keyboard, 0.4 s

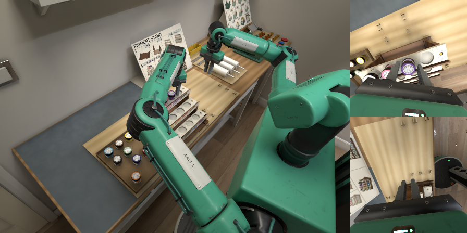R 221 612 891, -1 100 0, 77 0 -64, 14. L 35 649 733, 0 100 -1, 94 0 34, 48. Camera 832, 6 74 67, 100 -8 0

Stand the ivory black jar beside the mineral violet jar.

L> a1 r13 s1
